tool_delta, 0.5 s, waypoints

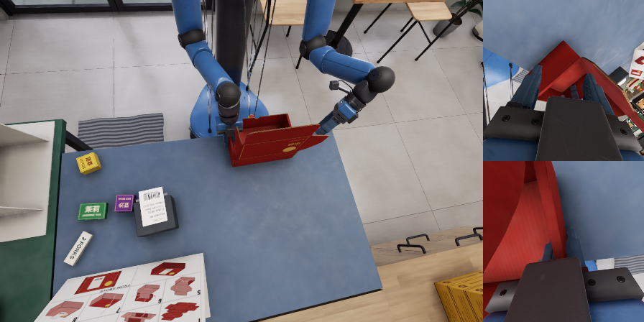R 44 818 349, 7 94 -35, -98 0 -19, 13. L 370 690 367, -46 83 -33, -45 -53 -72, 65. Base. Camera 843, 11 94 32, 99 -11 0

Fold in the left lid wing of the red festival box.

R496519500499501501491 L528532505491463449505
